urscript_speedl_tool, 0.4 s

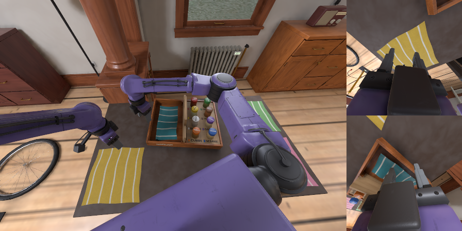R -151 505 345, 2 100 -1, -77 2 64, 52. L -266 505 204, 2 100 -2, 77 -3 -63, 52. Base. Head -25 55. Camera 640, 0 82 57, 100 0 0

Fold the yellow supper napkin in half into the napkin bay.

speedl(in_tool([0.132, -0.089, 0.009, -0.02, 0.00, 0.58]), a=5) # right
rq_move(114) # right
speedl(in_tool([-0.120, -0.014, 0.009, 0.03, -0.01, 0.57]), a=5) # left
rq_move(114) # left
set_base([0.000, 0.000, 0.000])
set_head([0.00, 0.00])
